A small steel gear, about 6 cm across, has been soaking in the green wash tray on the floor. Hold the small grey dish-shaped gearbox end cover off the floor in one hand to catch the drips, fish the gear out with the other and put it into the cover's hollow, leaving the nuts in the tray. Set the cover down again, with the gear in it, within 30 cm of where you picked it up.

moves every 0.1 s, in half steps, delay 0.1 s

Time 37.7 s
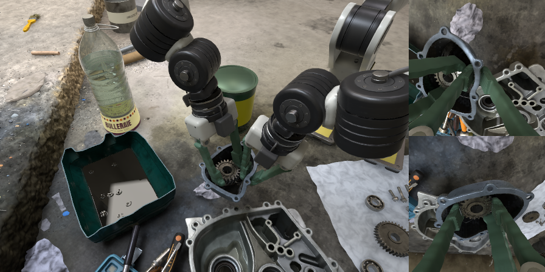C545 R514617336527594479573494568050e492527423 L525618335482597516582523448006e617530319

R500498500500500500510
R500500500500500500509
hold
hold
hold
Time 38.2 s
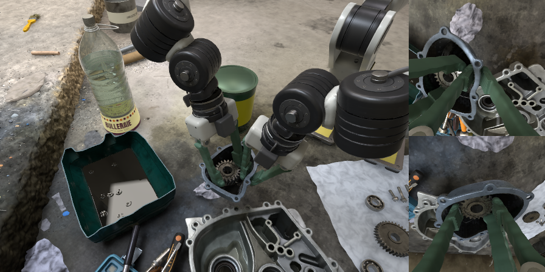C545 R514617336527594479573494568059e492527423 L525619335483597516582523448006e617530319

hold
R498496501
R496480502
R494458501
R492438502e472476502
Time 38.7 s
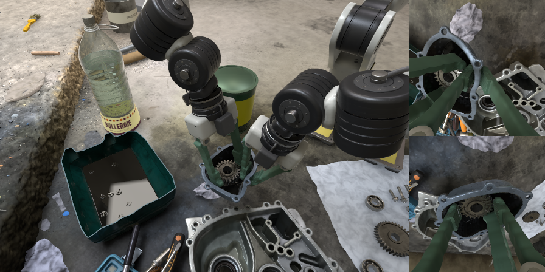C545 R513614336527594479573494568059e490526424 L525618335483597516582523448006e617530319

R490430507501496502492e454460502
R494444516498480505500e445448502
R499464525494462512483e451448503
R504482531492450515500e467462509
R505490533491444518493
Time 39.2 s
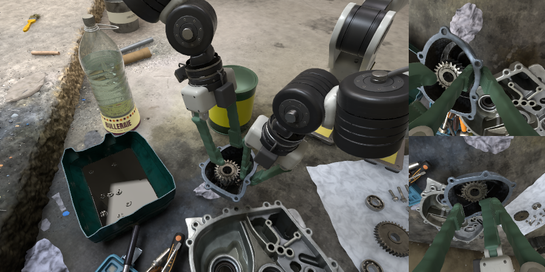C545 R512600340524595481560501580042e479514425 L525618335483597516582523448006e617530319

R506496535491442518500
R506496535490440520494
R506496537490440520500
R506496535492442520500
R505496533491446518500
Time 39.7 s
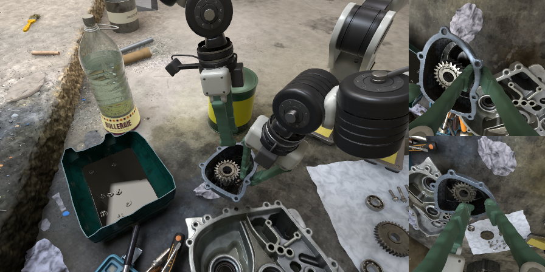C545 R513599350517597483508516598030e476511430 L525618335482597516582523448006e617530319

R505496529492452515500
R504498522493462512500
R502498514495474509500
R502498508498486505500
hold
